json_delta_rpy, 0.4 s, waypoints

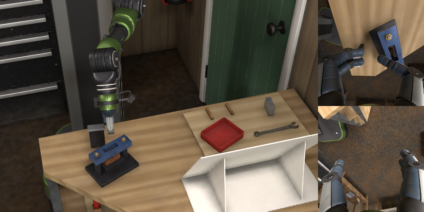R 660 -198 184, 0 0 -100, 100 0 0, 126, tips 0 -75 146, 12 74 147, -12 74 147. L 516 195 129, -5 -1 -100, 97 23 -5, 26, tips 0 22 130, 12 -22 131, -12 -21 131. Base. Camera 1667 448 1285, -74 -6 -67, -8 100 0

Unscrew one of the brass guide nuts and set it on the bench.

{"right": {"position": {"x": 0.6, "y": 0.4, "z": -0.1}, "rotation": {"roll": 0.0, "pitch": 0.1, "yaw": 0.0}}, "left": {"position": {"x": 27.5, "y": 47.4, "z": -8.8}, "rotation": {"roll": 0.8, "pitch": -2.8, "yaw": 0.2}, "grip": 0.13, "thumb": {"thumb_x": 0.0, "thumb_y": -4.4, "thumb_z": -1.2}, "index": {"index_x": 0.0, "index_y": 4.3, "index_z": -1.2}, "middle": {"middle_x": 0.0, "middle_y": 4.1, "middle_z": -1.2}}, "base": {"forward": 0.1, "left": -0.1, "turn_left": 0.0}}
